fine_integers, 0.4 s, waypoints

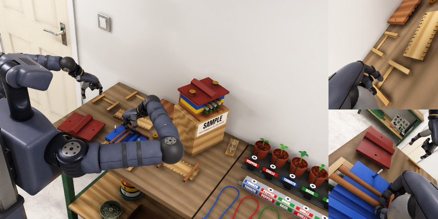R 471 -149 82, -1 0 -100, 1 100 0, 0, tips 15 35 124, 16 56 126, 7 45 65, -10 43 57, -22 41 52. L 560 166 93, 0 0 -100, -90 43 0, 48, tips 15 -4 124, 15 -89 125, 7 -44 74, -10 -40 66, -21 -39 60. Base. Camera -501 -908 1153, 68 41 -61, 56 -83 7
47100,-14915,8181,-222,-31345,29,28,1549,3536,12442,1594,5639,12588,679,4488,6489,-1020,4255,5746,-2160,4138,5222,55991,16621,9290,16753,-26574,70,4751,1453,-389,12412,1502,-8915,12550,658,-4364,7445,-1009,-4025,6588,-2148,-3914,5972,0,0,0

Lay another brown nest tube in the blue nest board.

47117,-14898,8207,-222,-31356,27,620,1531,3067,12445,1485,6084,12594,678,4490,6482,-1047,4195,5698,-2124,4140,5222,56000,16640,9282,16753,-26570,72,4749,1456,-376,12417,1501,-8944,12472,659,-4366,7456,-1010,-4023,6594,-2123,-3924,5974,0,1,-4
